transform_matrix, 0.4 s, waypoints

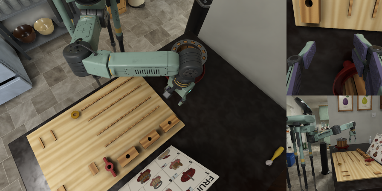R 758 152 921, 0 0 -100, -97 -24 0, 62. Base. Camera 938 -102 1551, -36 19 -91, 46 89 0
matrix: 0.239 -0.971 0.001 0.758 -0.971 -0.239 0.001 0.152 -0.001 -0.002 -1.000 0.921; gripper: 0.062
base: 0.000 0.000 0.000

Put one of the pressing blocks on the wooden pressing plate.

matrix: 0.180 -0.984 0.006 0.831 -0.984 -0.180 0.001 0.105 0.000 -0.006 -1.000 0.871
